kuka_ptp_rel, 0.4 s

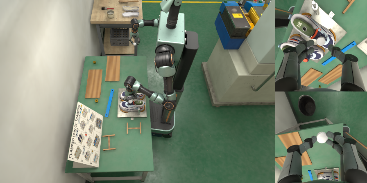R joints -15 45 120 43 -97 -161, 344 -372 1033, 1 -1 -100, -100 -3 -1, 23, tips 0 -20 145, 12 21 147, -12 20 147. L joints -23 22 134 22 -108 -121, 284 282 1033, 0 -1 -100, 74 68 0, 36, tips 0 27 146, 12 -26 147, -12 -26 146. Torso joints 928. Base. Camera 146 1032 2323, 6 -54 -84, -99 -14 2

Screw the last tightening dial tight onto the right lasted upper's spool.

R: PTP_REL {A1 -0.55, A2 1.20, A3 0.30, A4 0.93, A5 0.59, A6 0.22}
R: GRIP(8.2)
R: SET_index({index_x 0.0, index_y -1.1, index_z -1.1})
L: PTP_REL {A1 -0.07, A2 -0.29, A3 0.13, A4 -0.32, A5 -0.11, A6 -0.17}
